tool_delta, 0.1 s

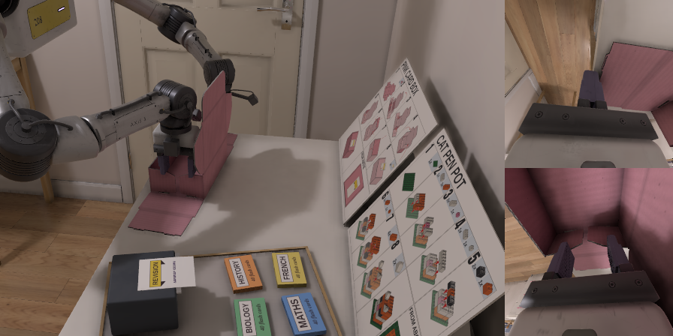R -156 596 1007, 0 100 0, 98 0 -17, 56. L -81 661 1364, 0 100 0, -22 0 -98, 0. Base. Camera 1473, 1 51 86, 100 -3 0

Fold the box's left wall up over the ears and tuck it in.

R500495508500500500501 L498507498500500500502 B500500500
